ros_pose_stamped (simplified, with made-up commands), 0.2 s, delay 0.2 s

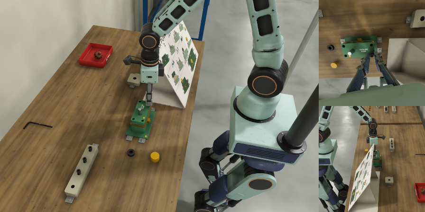R 422 -4 103, 1 0 -100, 21 -98 0, 19. Base. Camera 254 703 822, 12 -68 -72, -98 -21 3
pose: {position: {x: 0.4217, y: -0.0038, z: 0.1031}, orientation: {x: 0.994, y: 0.107, z: 0.005, w: 0.000}}
gripper: {position: 0.0190}
base: {forward: 0.0000, left: 0.0000, turn_left: 0.000}

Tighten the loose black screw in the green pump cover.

pose: {position: {x: 0.4223, y: -0.0036, z: 0.1035}, orientation: {x: 0.857, y: 0.515, z: 0.003, w: 0.000}}
base: {forward: -0.0001, left: -0.0002, turn_left: 0.000}
